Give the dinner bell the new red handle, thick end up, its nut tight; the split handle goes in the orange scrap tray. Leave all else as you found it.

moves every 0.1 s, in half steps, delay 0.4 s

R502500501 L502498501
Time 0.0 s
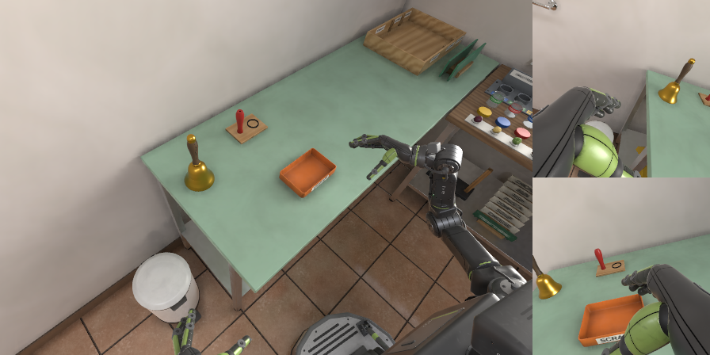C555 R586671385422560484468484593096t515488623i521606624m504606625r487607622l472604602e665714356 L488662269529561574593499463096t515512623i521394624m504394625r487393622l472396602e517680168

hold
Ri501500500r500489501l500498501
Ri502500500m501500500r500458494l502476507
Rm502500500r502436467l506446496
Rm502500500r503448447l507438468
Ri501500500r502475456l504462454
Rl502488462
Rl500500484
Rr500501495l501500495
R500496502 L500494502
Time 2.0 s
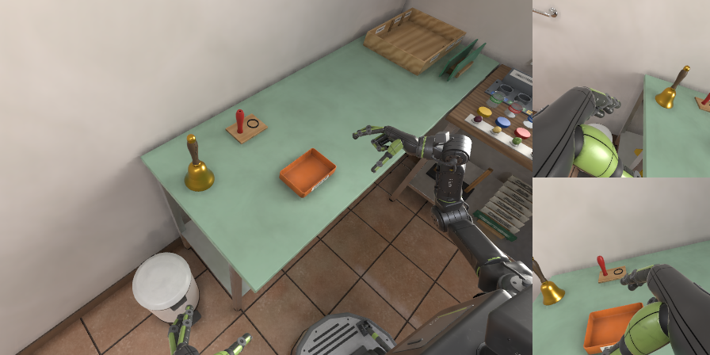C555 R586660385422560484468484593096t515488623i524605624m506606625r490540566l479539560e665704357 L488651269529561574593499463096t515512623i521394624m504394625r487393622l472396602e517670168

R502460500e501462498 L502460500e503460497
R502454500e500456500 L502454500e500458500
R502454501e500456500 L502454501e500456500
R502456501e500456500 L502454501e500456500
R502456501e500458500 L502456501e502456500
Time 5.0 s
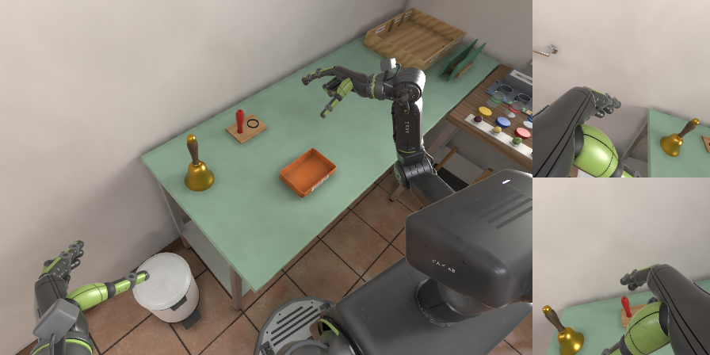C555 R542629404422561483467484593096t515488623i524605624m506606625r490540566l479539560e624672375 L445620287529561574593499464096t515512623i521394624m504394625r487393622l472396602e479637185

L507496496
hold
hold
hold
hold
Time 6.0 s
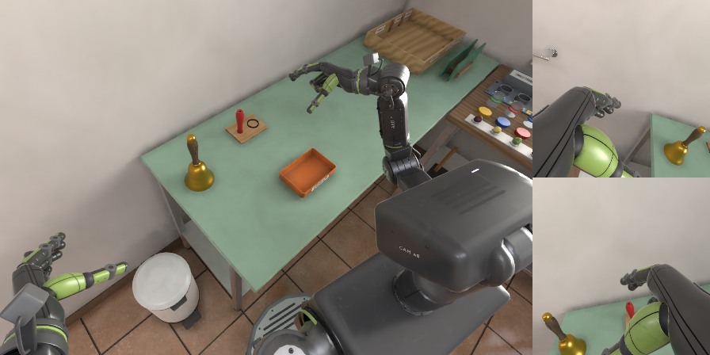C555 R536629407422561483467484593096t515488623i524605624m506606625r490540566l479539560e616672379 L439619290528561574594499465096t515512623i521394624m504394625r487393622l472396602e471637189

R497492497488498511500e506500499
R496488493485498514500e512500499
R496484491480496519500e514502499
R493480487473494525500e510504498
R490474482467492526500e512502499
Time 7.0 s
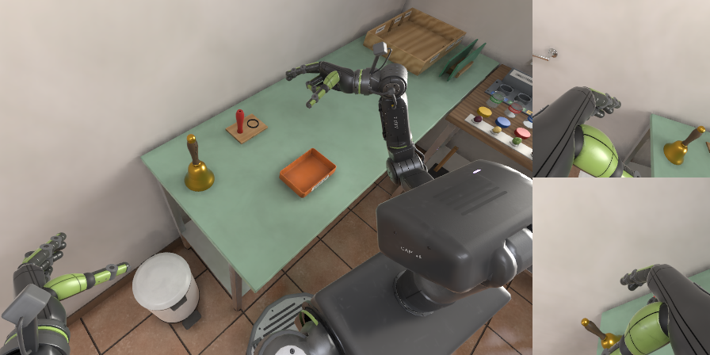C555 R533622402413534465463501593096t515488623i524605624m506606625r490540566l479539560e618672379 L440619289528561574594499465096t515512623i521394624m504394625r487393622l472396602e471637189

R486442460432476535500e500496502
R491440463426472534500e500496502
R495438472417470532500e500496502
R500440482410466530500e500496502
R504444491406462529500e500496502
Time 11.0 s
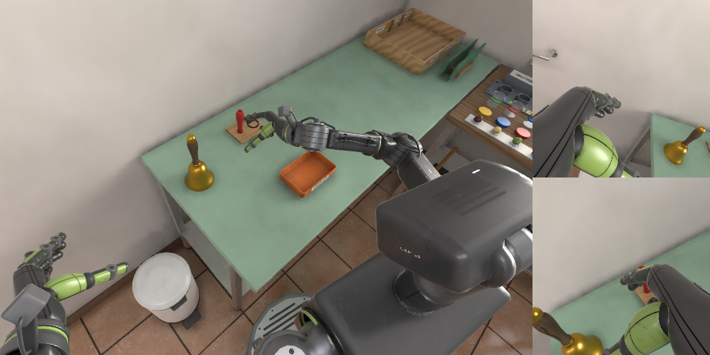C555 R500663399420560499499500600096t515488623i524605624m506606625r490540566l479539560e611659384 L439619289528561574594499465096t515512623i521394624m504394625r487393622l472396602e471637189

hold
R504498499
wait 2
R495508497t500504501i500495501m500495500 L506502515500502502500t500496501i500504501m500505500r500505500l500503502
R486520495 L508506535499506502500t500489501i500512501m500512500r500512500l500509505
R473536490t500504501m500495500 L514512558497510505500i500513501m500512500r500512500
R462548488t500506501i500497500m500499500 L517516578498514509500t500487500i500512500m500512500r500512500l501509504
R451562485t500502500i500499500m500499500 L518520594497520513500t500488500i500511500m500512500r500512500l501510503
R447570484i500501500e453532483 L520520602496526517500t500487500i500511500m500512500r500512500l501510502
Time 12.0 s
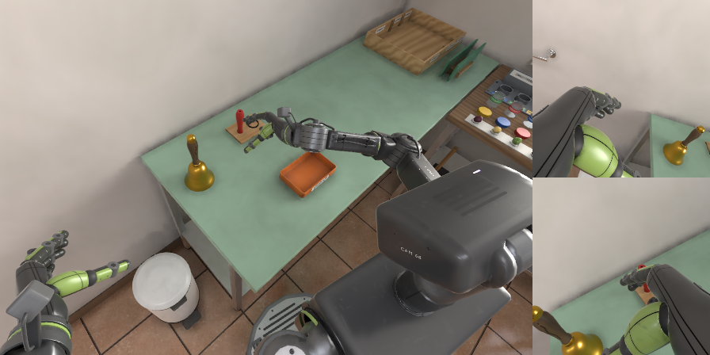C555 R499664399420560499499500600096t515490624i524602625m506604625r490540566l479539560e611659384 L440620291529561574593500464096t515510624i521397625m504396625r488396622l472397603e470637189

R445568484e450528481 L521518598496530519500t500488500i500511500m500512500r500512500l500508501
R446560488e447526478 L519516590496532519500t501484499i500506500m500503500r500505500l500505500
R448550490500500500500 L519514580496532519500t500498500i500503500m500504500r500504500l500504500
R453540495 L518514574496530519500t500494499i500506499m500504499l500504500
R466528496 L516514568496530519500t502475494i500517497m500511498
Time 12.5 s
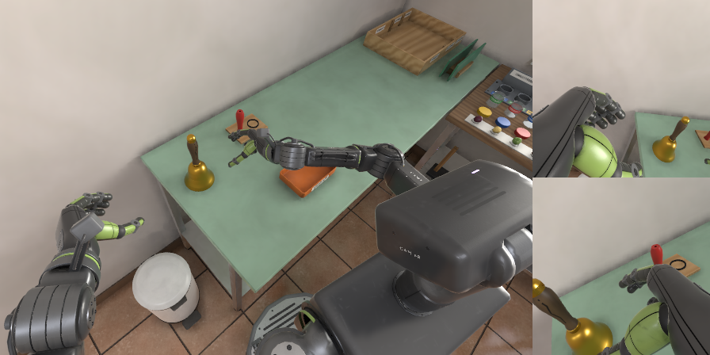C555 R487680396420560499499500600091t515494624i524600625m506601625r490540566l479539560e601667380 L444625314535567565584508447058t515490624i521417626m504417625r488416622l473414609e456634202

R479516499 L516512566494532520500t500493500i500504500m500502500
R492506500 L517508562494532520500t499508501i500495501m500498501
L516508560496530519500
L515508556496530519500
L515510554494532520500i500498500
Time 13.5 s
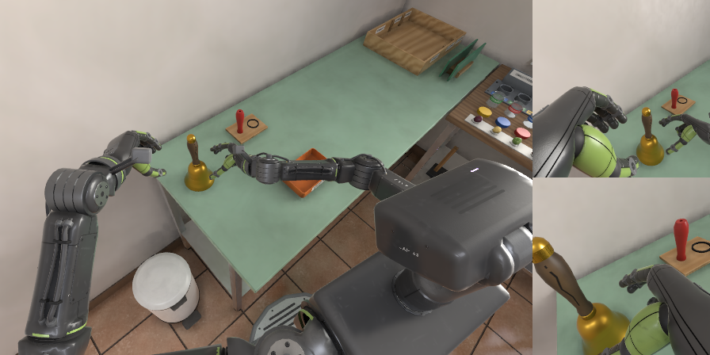C555 R473692394420560499499500600092t515494624i524601625m506601625r490540566l479539560e588673374 L451634350538586534532522408046t515484624i521423626m504423625r488422622l473420609e438637244

L514508550496530519500
L516508550494530520500
L516508550494532520500
L516510552494532520500
L516510552496532519500
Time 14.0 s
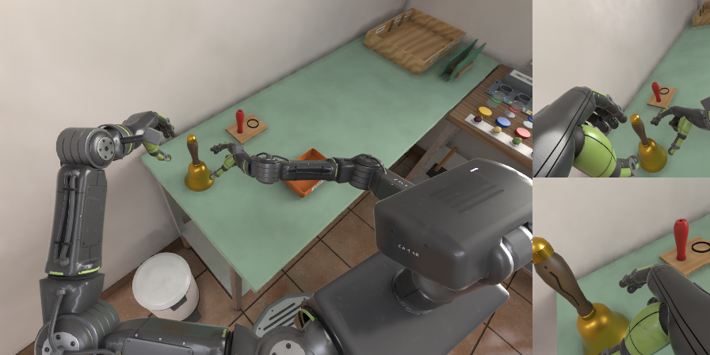C555 R473692394420560499499500600092t515494624i524601625m506601625r490540566l479539560e588673374 L453637364530593520500521402046t515484624i521423626m504423625r488422622l473420609e438635263

L517508554496532519500
L517510554494530520500
L517512554495530522500
L517518554496530519500
L515530548498528517500
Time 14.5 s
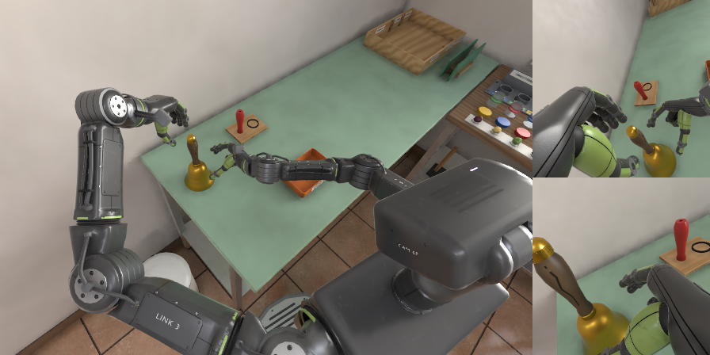C555 R473692394420560499499500600092t515494624i524601625m506601625r490540566l479539560e588673374 L456641377518598508468513406046t515484624i521423626m504423625r488422622l473420609e444632284

L513542538497522515500
R501498498 L507542521498512509500
L504532507499504504500
L502518500
hold
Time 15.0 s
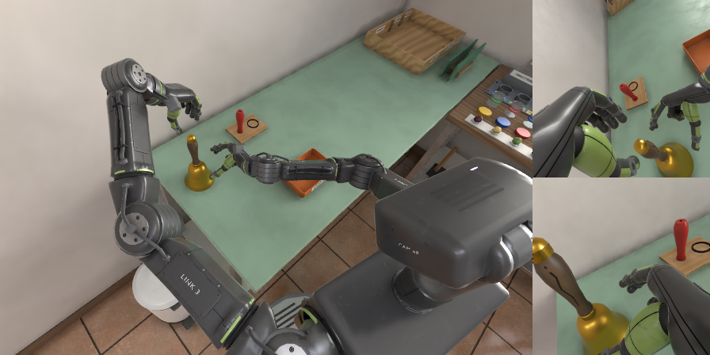C555 R473692394420560499499500600092t515494624i524601625m506601625r490540566l479539560e588673374 L459647391503600501442502418046t515484624i521423626m504423625r488422622l473420609e458626305

hold
hold
hold
hold
L503496495
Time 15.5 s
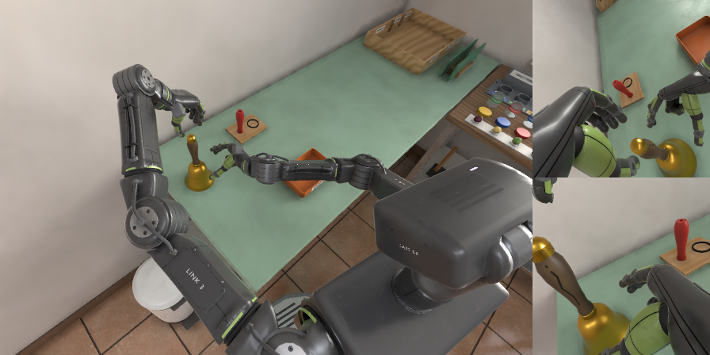C555 R473692394420560499499500600092t515494624i524601625m506601625r490540566l479539560e588673374 L459653393500600500439500421046t515484624i521423626m504423625r488422622l473420609e461628308

L505494495
hold
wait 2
R488504501t500505500i500495500m500495500 L501508498t501497500i500502500m500501500r500503500l500503500
R474512504t500506500i500489500m500489500 L500520498502502500500t501492499i500504499m500502499r500505500l500505500
R464518503t500506500i500490500 L495528497t500497500i500502500m500501500r500505500
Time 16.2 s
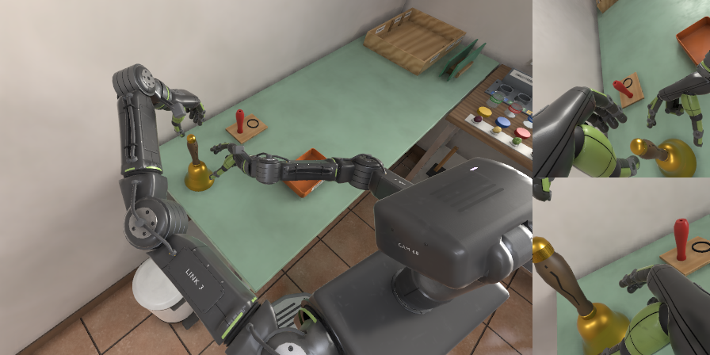C555 R473692394420560499499500600092t515494624i524601625m506601625r490540566l479539560e588673374 L459653393500600500439500420046t515484624i521423626m504423625r488422622l473420609e460628308

R461520501t500506500i500496500m500495500e461498483 L495530497t500491499i500505499m500503499
R463522499e461496483 L500530498t500499500i500501500m500501500
R467522500t500511501i500496500m500496500r500501498l500500499 L503528497t501492499i500505500m500503500
R473520498t500505501i500498500m500498500r500500499l501500500 L503522497t500500501i500500501m500500501
R479514499t500512500i500494500m500494499r500501498l500501498 L504516499t500492499i500505500m500502500e500504500
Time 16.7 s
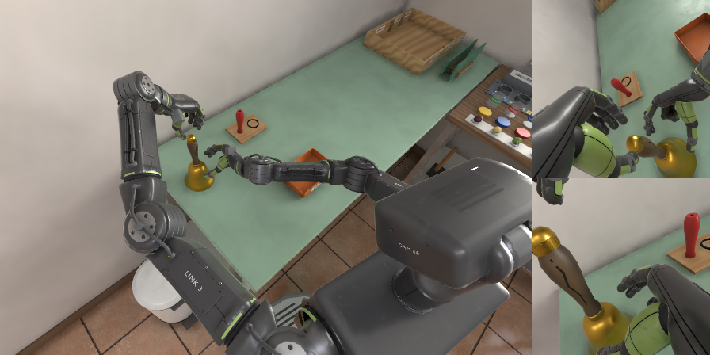C555 R467696395420560499498500600075t515500624i524590625m506591625r490540566l479539560e583674372 L458657393500600500439501421039t515479624i521425625m504424625r488426622l473425609e459631307

R489506498t500496500i500501500m500501500r500500501l500500501 L504510499t499505501i500499500m500501500
Rt499495499
R504500501t499493500 Li500497500
Rt500502500i500496500m500495500 Lt500502500i500500501m500502500r500502500l500502500
Rt500504500i500496500m500495500 Li500501500
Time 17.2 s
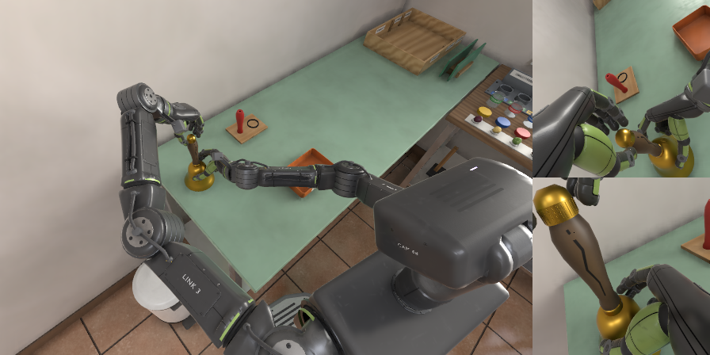C555 R459701395420560499498500600061t516510625i524587626m506586625r490541565l479539558e574674367 L458664393500600500439500421028t515472624i521430625m504427625r488427622l473425609e458635306

Rt500503500i500496500m500495500 Lr500501500
Rt500503500i500496500m501500500
Rt500499500i500496500
Ri500496500
Ri500495500
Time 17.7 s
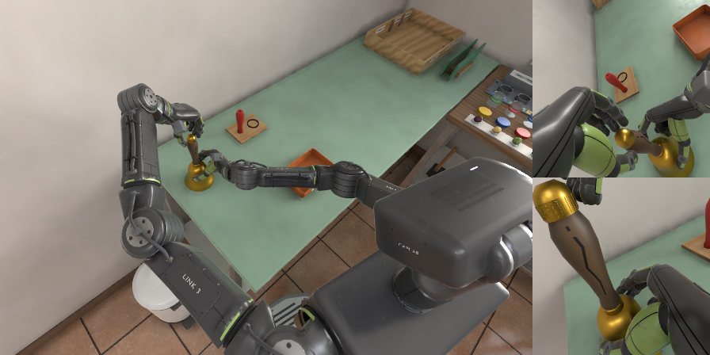C555 R459702395420560499499500600062t515508625i524585626m506585625r490540566l478539560e574674367 L458664393500600501439501421033t515477624i521429625m504429625r488429622l473427609e457635306

Ri500495500
Ri500500499m499499500
Rt500508500i500497500m499496500r500500499l501500499
Rt501516499i499493499m499492499r500500497l501500497
Rt501521498i499490499m500490498
Rt501519498r500500497l501500497
Rt501520497i499488498m500488498r500500497l501501497
hold
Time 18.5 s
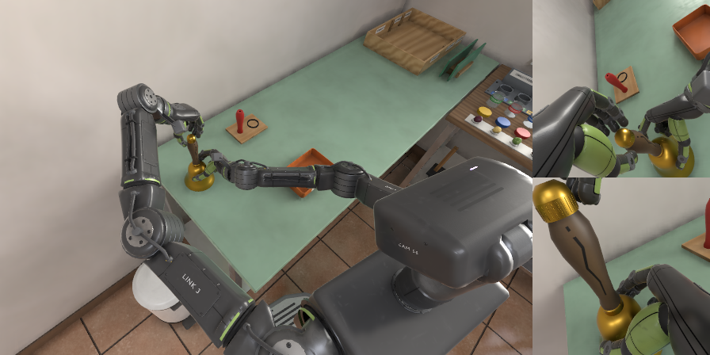C555 R459702395420560499499500600058t515509625i524580625m506585625r490540566l479539559e574674367 L458664393500600501439501421033t515477624i521429625m504429625r488429622l473427609e457635306

Rr500500497l500500498
Rr500500497l500500498
Lt500497500i500503500m500503500r500503500l500503500
Rr500501497l500501498 L505496497t501496500i500502500m500501500
Li500504500m500504500r500505500l500504500
L505498497t500496500i500505500m500504500r500505500l500505500
Rr500501499l500501499 Lt500497500m500505500r500505500l500505500
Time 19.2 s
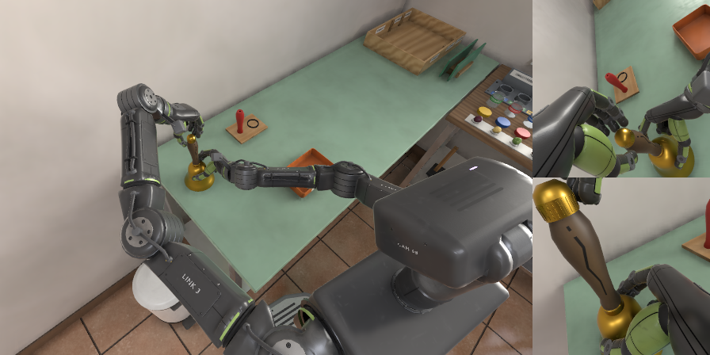C555 R458702395420560499499500600056t515510624i524578625m506583625r490540559l479540554e574674367 L458664393500600501439501421033t515477624i521429625m504429625r488429622l473427609e457635306

Lt500497500i500505500m500505500r500505500l500505500
L503498497500496500500t500496500i500501500m500505500r500505500l500505500
Ri499489499r499501499 L503496497500476500500i500499500m500499500r500505500l500505500
L503496497500454500500t500498499i500503499m500501499l500504500
L504496499500432500500t501492498i500507499m500503499
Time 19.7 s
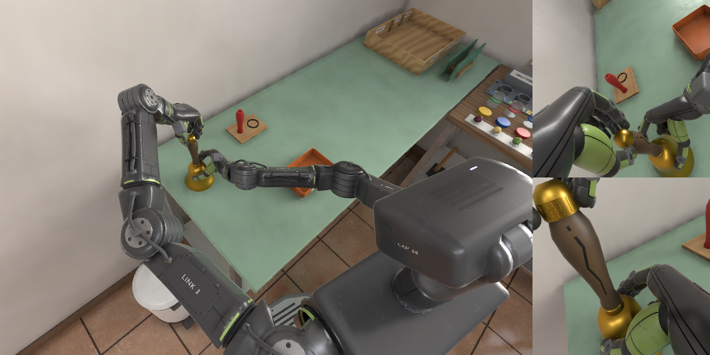C555 R458702395420560499499500600056t515510624i524578625m506583625r490541557l478541552e574674367 L458664393500600501439501421022t515472624i521435626m504435625r488436622l472434609e457635305

L506498501500416500500t502488496i499510497m500506498
L506496501500408500500t502485495i499510497
L506496501501406498500
L504496501501402498500t502485496i499511497m500506498r500502500l500501500
L504496501500396498500
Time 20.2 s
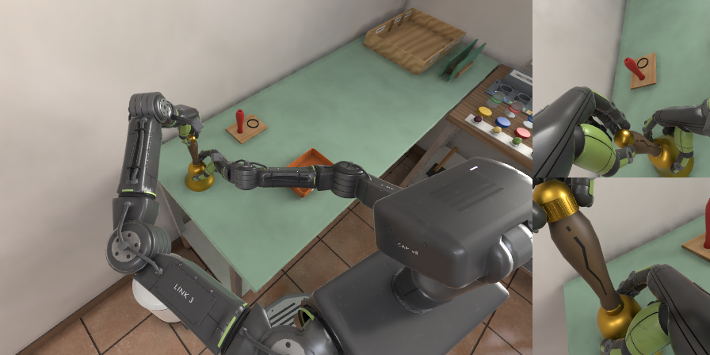C555 R459702395420560499499500600056t515510624i524578625m506583625r490542556l478541551e574674367 L458664393500600500474500404019t515470624i521436626m504436625r488441622l472440609e452636299

L504498501500390498500r500501500
L505498503500388500500e559478566
L504498501500394500500
L504498501498414500500
L504498499498440500500t501490497i500507498m501504499
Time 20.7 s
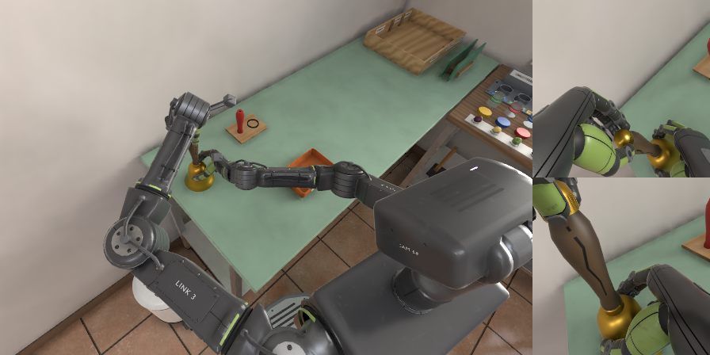C555 R458702395420560499499500600056t515510624i524578625m506583625r490542556l478541551e574674367 L459664393501600500560500420017t515469624i521437626m503436625r488443622l472441609e453632299

L503498497500472498500t500498500i500501500m500501500
L503498497500500498500t500502500i500498500m500499500r500498500l500498500
L503500497500526500500t500504500i500496500m500497500r500496500l500496500
L503500497500552500500t501504500i500496500m500496500r500495500l500495500e462500468
L503498495500582500500
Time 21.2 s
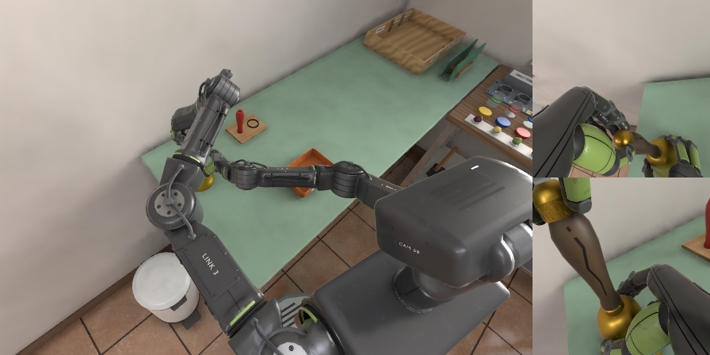C555 R459702395420560499499500600056t515510624i524578625m506583625r490542556l478541551e574674367 L459664394499600501599501484018t515469624i521437626m504436626r488443622l472441609e468629315

L503496495500602500500r500496500l500496500
L503496495500612502500r500493500l500493500
L501496496500610502500m500501499r500494500
L501496496500604500500i500500499
L501496498502598500500e488516484
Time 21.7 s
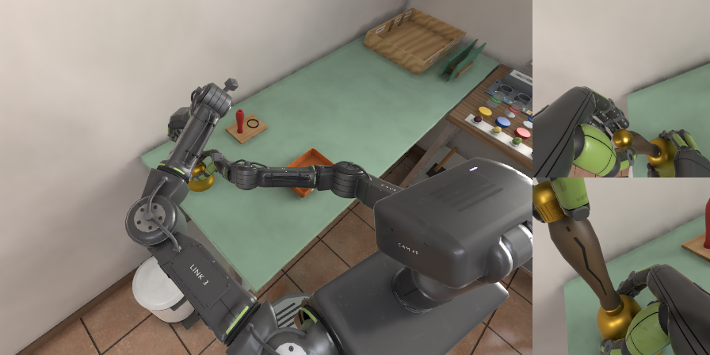C555 R459702395420560499499500600056t515510624i524578625m506583625r490542556l478541551e574674367 L459664394500600500581500442027t515474624i521432626m503432626r488438622l472436609e460629308

L500498498502594500500m501500500
L500498498502592500500
L501500498500586500500t500495500i500504500m500504500r500505500l500505500
L502498500500572500500
L502498500500550500500m500505500r500505500l500505500
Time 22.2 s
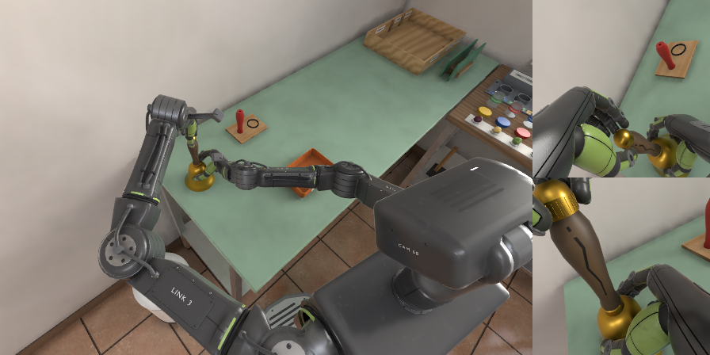C555 R459702395420560499499500600056t515510624i524578625m506583625r490542556l478541551e574674367 L459664393499600500498500400027t515474624i521432625m503433625r488432622l472429609e451635296

L503498497500524502500t500501500i500499500m500505500r500505500l501505500
L503496497500496502500t500498499i500501500m501500500
L503496497500468500500t500491498i500504499m500501499
L503496497500444500500t501486496i500506498m500502498
L504496499500424500500t501490498i500505499e470500460
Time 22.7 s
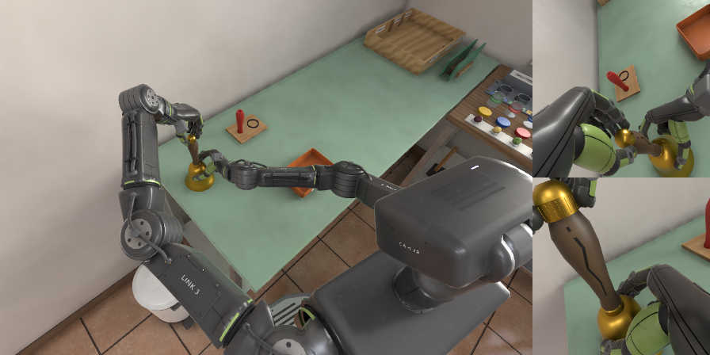C555 R459702395420560499499500600056t515510624i524578625m506583625r490542556l478541551e574673367 L458664393501600500440500420021t516471625i521435625m504436625r488437622l472435609e457635305

L506496501502412500500t502490498i499506499m500504499
L506496501502408500500t502489497
L506498501501406498500t502487496i499508498m501504499
L507498502500400498500t503485495m501505498
L505498503500394498500
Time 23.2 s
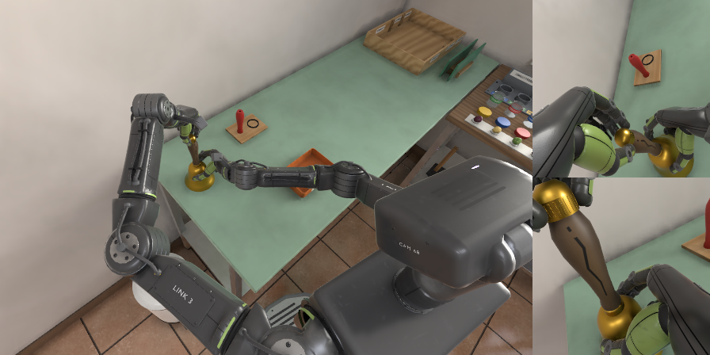C555 R459702395420560499499500600056t515510624i524578625m506583625r490542556l478541551e574673367 L458664393500600500481500402018t515469624i522435625m504436625r488440622l473438609e452636299

L505498503500390498500t503484495i499510497m500507498r500502500l500502500
L505498503500386500500
L505498503498400500500e575480573
L504498501498424500500t503485495m501505498
L504498499500454500500t502493498i500504499m500503499
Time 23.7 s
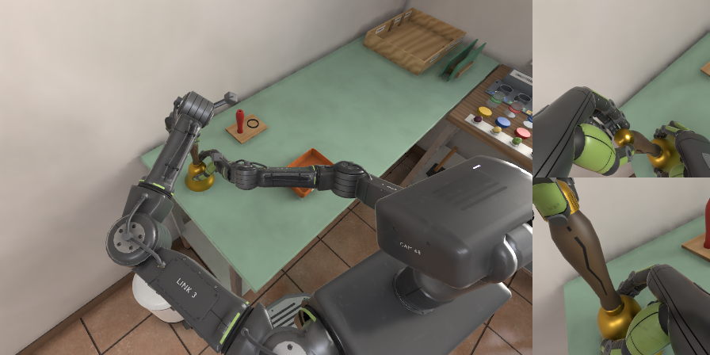C555 R459702395420560499499500600056t515510624i524578625m506583625r490542556l478541551e574673366 L459664393500600501566500425017t515468624i521436625m504437625r488440622l473438609e453632301

Lt501500500i500499500m500500499r500499500l500499500
Lt500502500i500497500m500498500r500497500l500497500
L501500498498500499500t500504500i500496500m500496500r500495500l500495500
Lt500508500i500493500m500493500r500488500l500490500
Lt501507500i500496500m501493500l500490500
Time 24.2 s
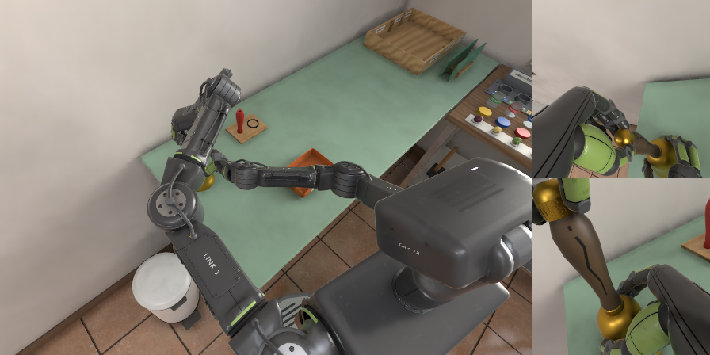C555 R459702395420560499499500600056t515510624i524578625m506583625r490542556l478541551e574674367 L459664394499600501599501485018t514469624i521436625m503437625r488442622l473440609e468629315

Lm501496500l500492500
L503496497500502500500m500499500
L503496497500520500500m500501500
L503496497500546500500
L501498496500574500500
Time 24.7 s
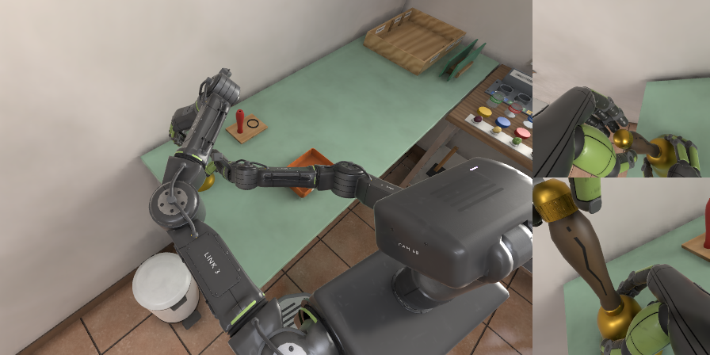C555 R459702395420560499499500600056t515510624i524578625m506583625r490542556l478541551e574674367 L459664394500600500599500485033t515477624i521429625m504429625r488430622l473429609e469629316

L501498494500598500500e436514437
L501498494502610500500
L502496493502612500500
L501496496502606501500e470522462
Re498496499 L501496498502600501500
